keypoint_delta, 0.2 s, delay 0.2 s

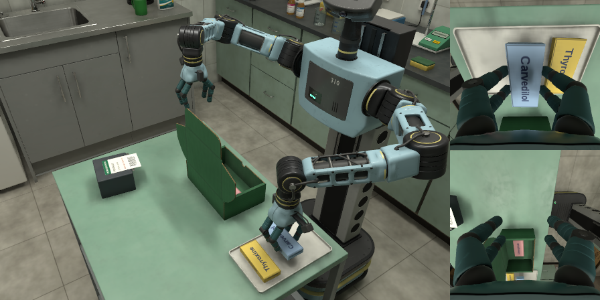R -102 639 1135, 1 100 0, 85 0 53, 69, tips 19 -43 131, 19 43 131, -19 43 131, -19 -43 131. L 151 795 667, 0 100 0, -86 0 -51, 45, tips 19 31 130, 19 -31 131, -19 -31 131, -19 31 131. Base. Camera 850, 0 60 80, 100 0 0

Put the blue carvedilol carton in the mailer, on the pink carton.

R500500500496500498504500503t500499499i500500500m500500500r500500500 L454444575512500508486500493t500488497i500520495m500520495r500480495 B500500500
